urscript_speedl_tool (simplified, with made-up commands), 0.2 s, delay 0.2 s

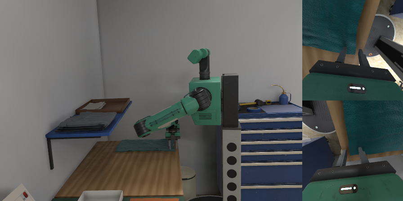R 148 729 2218, 0 100 0, -100 0 6, 38. L 132 730 1998, 1 100 0, 100 -1 -6, 38. Base. Camera 753, -1 18 98, 100 5 0

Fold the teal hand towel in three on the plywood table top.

right: speedl(in_tool([0.001, 0.000, 0.002, 0.00, 0.00, 0.00]), a=5)
right: rq_move(167)
left: speedl(in_tool([-0.001, 0.000, 0.005, 0.00, 0.00, 0.00]), a=5)
left: rq_move(168)
set_base([0.000, 0.000, 0.00])
